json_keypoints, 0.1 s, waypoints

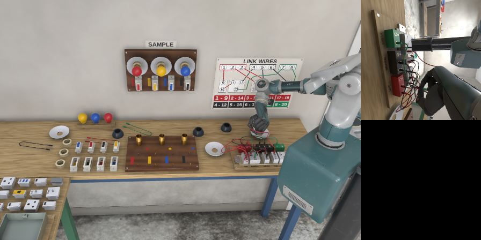R 448 -209 968, 12 69 -71, -98 18 1, 0, tips 17 39 106, 19 52 108, 7 45 63, -10 42 56, -22 41 51. Base. Camera -188 763 1916, 59 -51 -63, -63 -78 3
{"arm": {"points": [433.3, -292.3, 1053.8, 458.1, -211.2, 968.3, 438.5, -207.5, 968.5], "thumb": [17.4, 38.7, 106.1], "index": [19.2, 52.4, 107.8], "middle": [6.7, 45.2, 62.5], "ring": [-10.4, 42.4, 56.0], "little": [-21.9, 41.4, 51.0]}, "base": [0.0, 0.0, 0.000]}

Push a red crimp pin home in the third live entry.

{"arm": {"points": [403.2, -293.0, 1009.8, 446.3, -204.2, 940.9, 427.3, -197.4, 940.7], "thumb": [21.6, 64.5, 85.0], "index": [25.1, 27.4, 86.5], "middle": [6.7, 45.3, 62.6], "ring": [-9.7, 41.9, 56.3], "little": [-21.1, 40.4, 51.8]}, "base": [0.4, 0.7, 0.001]}
